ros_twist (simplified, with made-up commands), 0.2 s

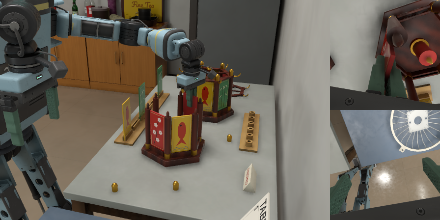R 411 -381 372, 0 0 -100, 0 -100 0, 110. L 591 280 170, 1 3 -100, -48 -87 -3, 4. Base. Camera 838 -898 690, -26 87 -42, 96 29 0

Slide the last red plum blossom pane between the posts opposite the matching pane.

right_twist: {linear: {x: 0.000, y: 0.000, z: 0.000}, angular: {x: 0.00, y: 0.00, z: 0.00}}
right_gripper: {position: 0.110}
left_twist: {linear: {x: -0.012, y: -0.015, z: 0.005}, angular: {x: 0.00, y: 0.00, z: 0.00}}
left_gripper: {position: 0.000}
cmd_vel: {linear: {x: 0.000, y: 0.000}, angular: {z: 0.00}}
